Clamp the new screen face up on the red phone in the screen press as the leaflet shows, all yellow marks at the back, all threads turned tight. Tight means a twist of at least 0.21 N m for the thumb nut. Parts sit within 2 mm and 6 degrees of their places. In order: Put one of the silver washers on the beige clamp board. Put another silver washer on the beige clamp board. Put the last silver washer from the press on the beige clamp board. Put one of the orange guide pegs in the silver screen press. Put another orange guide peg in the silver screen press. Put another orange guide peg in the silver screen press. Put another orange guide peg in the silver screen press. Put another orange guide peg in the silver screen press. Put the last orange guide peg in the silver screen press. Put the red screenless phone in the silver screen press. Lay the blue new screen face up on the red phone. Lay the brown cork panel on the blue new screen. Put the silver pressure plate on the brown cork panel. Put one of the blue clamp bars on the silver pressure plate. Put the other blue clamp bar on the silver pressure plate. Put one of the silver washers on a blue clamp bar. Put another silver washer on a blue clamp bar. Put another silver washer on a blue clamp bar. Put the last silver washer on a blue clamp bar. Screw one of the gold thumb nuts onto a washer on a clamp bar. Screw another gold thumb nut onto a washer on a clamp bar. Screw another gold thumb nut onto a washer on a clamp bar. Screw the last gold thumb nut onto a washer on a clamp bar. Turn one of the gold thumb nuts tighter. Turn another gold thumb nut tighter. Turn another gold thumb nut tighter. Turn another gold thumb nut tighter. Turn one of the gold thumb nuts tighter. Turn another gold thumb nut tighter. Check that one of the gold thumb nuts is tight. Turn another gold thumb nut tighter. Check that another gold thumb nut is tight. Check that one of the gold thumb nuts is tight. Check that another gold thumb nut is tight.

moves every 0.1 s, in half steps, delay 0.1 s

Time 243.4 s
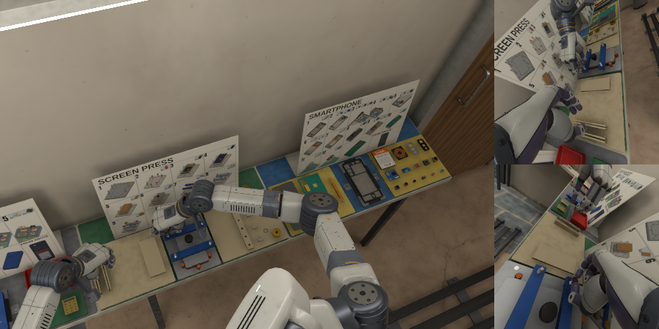C560 R469840381496600499402496481003t517533606i519558608m507544568r490542561l479541555e574783374 L429825346500600500447500415026t515474624i524432625m507433625r490459566l479461559e401775246

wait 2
R500500502
R497500504
R498502502
R496502497
hold
R499502496
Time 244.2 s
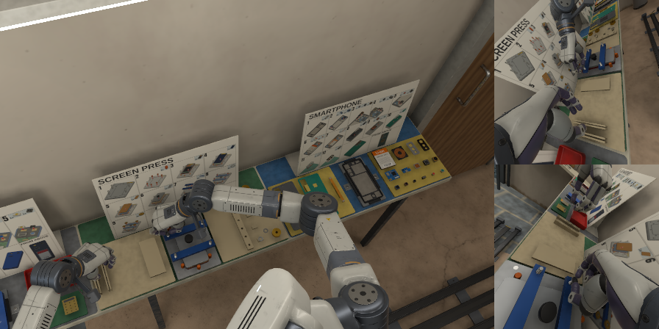C560 R469840381496600500402496481003t518533607i519558608m507544568r490542561l479541555e574783374 L429825346500600500447500415026t515474624i524432625m507433625r490459566l479461559e401775247

R501502494r500500499
Rt500503498m500500499l500500499
R503504496i501496498r500500498
Rm500501498l500500498
R504504499m500501498r499501498
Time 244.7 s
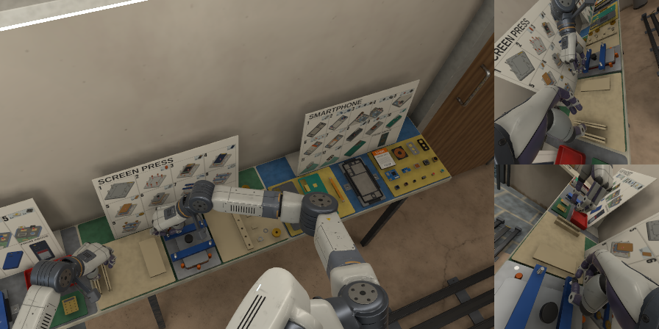C560 R469841381496600500402496481003t517533606i519558608m507544567r490542559l479541554e574783374 L429825346500600500447500415026t515474624i524432625m507433625r490459566l479461559e401775246

R504502501i500495497
R502502502t501503499m500500499l500501499
hold
R500502502
R498502502
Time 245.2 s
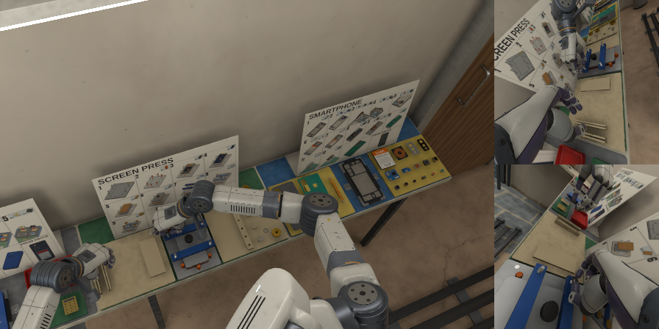C560 R470841381496600499402496481003t517534606i518558608m507545565r490542558l478542552e574783374 L429825346500600500447500415026t515474624i524432625m507433625r490459566l479461559e401775246

R496504501
hold
R498502498
R500502498
R502502498
